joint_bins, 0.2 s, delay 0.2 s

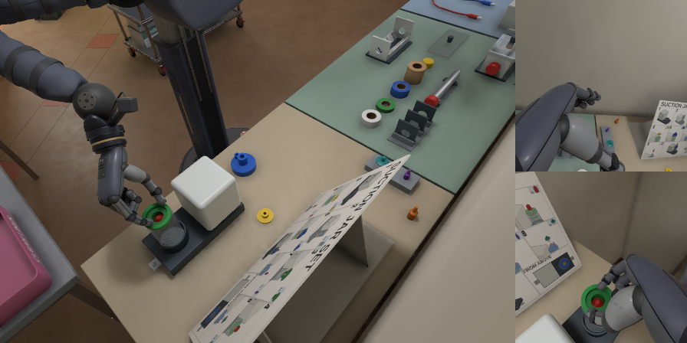R joints 63 109 -89 125 29 -46 133, 413 -532 156, 52 20 -83, 34 -94 -1, 20, tips 16 23 124, 15 70 125, 7 44 66, -10 41 59, -22 40 54. L joints 54 22 -15 103 57 -86 63, 605 98 376, 4 -81 -59, -100 -8 4, 96, tips 15 12 123, 21 -106 124, 4 -106 125, -13 -107 122, -28 -104 102. Torso joints 720. Camera 808 -628 683, -44 43 -79, 77 63 -9

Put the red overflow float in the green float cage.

128 128 128 128 128 128 128 66 128 128 128 128 128 128 128 129 129 128 128 129 128 128 128 128 128 128 128 128 128 128 255 128 128 128 128 128 128 128 128 128 128 128 128 128 128 128 128
